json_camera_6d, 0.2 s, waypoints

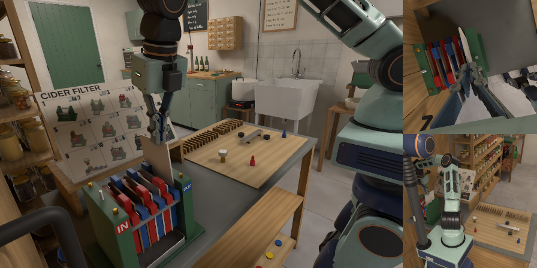R -101 4 507, -13 84 53, 70 -30 64, 3. Base. Camera 486, -4 -92 -38
{"arm": {"position": [-0.101, 0.004, 0.507], "rotation": [-0.700, -0.451, 0.554, 0.703, -0.299, 0.645], "gripper": 0.003}, "base": [0.000, 0.000, 0.000]}

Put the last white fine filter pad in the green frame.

{"arm": {"position": [-0.101, 0.005, 0.507], "rotation": [-0.698, -0.459, 0.550, 0.704, -0.297, 0.645], "gripper": 0.000}, "base": [0.000, 0.000, 0.000]}
